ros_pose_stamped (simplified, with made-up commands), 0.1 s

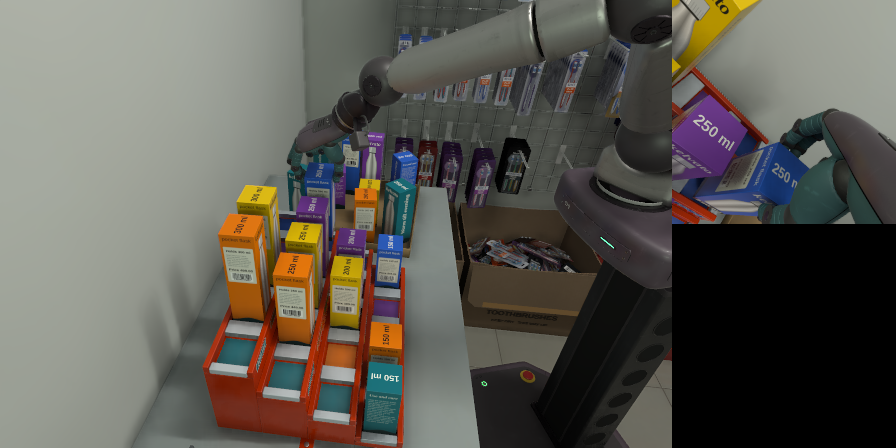R 619 -164 282, -9 -26 -96, 95 -30 0, 47, tips 15 12 124, 23 74 125, 7 74 125, -10 42 56, -22 41 51. Base. Camera 731 596 721, -16 -80 -59, -98 18 1
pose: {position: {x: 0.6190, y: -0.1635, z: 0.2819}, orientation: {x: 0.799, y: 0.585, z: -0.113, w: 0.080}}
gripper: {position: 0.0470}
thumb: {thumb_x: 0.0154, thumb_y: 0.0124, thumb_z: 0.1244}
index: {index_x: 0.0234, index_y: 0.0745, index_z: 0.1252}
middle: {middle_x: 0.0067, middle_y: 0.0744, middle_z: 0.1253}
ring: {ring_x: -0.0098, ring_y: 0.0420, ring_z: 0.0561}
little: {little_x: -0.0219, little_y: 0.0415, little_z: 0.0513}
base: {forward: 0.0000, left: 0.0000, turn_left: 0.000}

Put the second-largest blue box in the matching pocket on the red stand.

pose: {position: {x: 0.6225, y: -0.1585, z: 0.2763}, orientation: {x: 0.799, y: 0.586, z: -0.112, w: 0.080}}
gripper: {position: 0.0321}
thumb: {thumb_x: 0.0163, thumb_y: 0.0325, thumb_z: 0.1214}
index: {index_x: 0.0225, index_y: 0.0647, index_z: 0.1233}
middle: {middle_x: 0.0063, middle_y: 0.0640, middle_z: 0.1223}
ring: {ring_x: -0.0099, ring_y: 0.0418, ring_z: 0.0565}
little: {little_x: -0.0215, little_y: 0.0411, little_z: 0.0518}
base: {forward: 0.0001, left: 0.0000, turn_left: 0.000}
